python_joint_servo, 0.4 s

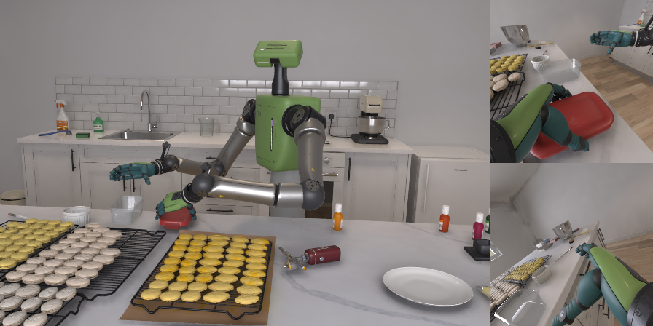R joints 20 29 -27 104 8 -28 94, 645 -120 94, 53 77 -34, 85 -49 21, 96, tips 15 -29 113, 21 122 114, 4 123 115, -13 123 111, -29 119 90. L joints 33 48 -34 93 95 -58 -7, 538 191 30, -22 -53 -82, -84 53 -11, 93, tips 16 11 123, 21 -98 125, 4 -97 126, -12 -95 122, -28 -106 101. Camera 937 1646 512, -40 -90 -20, -91 40 1
right.servo_j([0.351, 0.498, -0.474, 1.810, 0.146, -0.496, 1.648])
right.gripper.move(0.096)
right.move_thumb(0.015, -0.029, 0.113)
right.move_index(0.021, 0.122, 0.114)
right.move_middle(0.004, 0.123, 0.115)
right.move_ring(-0.013, 0.123, 0.111)
right.move_little(-0.029, 0.119, 0.090)
left.servo_j([0.574, 0.846, -0.593, 1.627, 1.660, -1.016, -0.115])
left.gripper.move(0.093)
left.move_thumb(0.016, 0.011, 0.123)
left.move_index(0.021, -0.098, 0.125)
left.move_middle(0.004, -0.097, 0.126)
left.move_ring(-0.012, -0.095, 0.122)
left.move_little(-0.028, -0.106, 0.101)

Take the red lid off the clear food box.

right.servo_j([0.350, 0.497, -0.474, 1.809, 0.145, -0.495, 1.647])
right.move_thumb(0.015, -0.029, 0.114)
right.move_middle(0.004, 0.122, 0.115)
right.move_little(-0.029, 0.119, 0.091)
left.servo_j([0.575, 0.849, -0.616, 1.615, 1.672, -0.995, -0.135])
left.gripper.move(0.078)
left.move_thumb(0.014, -0.009, 0.126)
left.move_index(0.021, -0.078, 0.127)
left.move_middle(0.005, -0.086, 0.126)
left.move_ring(-0.011, -0.089, 0.122)
left.move_little(-0.027, -0.106, 0.101)
